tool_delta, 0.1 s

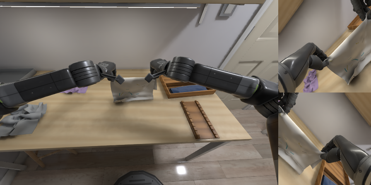R 80 318 435, -3 92 39, -35 -38 86, 0, tips 14 34 125, 21 48 125, 4 48 126, -12 47 121, -28 49 109. L -135 321 416, -3 92 38, -20 37 -91, 0, tips 14 -36 125, 21 -51 126, 3 -50 126, -12 -47 122, -28 -49 110. Base. Head -3 36. Camera 497, 1 72 69, 100 -1 0

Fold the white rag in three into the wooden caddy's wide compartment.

R493514483493499499500t502514496i499493497m500497498r500500500l500500500 L497486481506497500500t501489496i500507497m500503499r500499500l500500500 B500500500 E500500
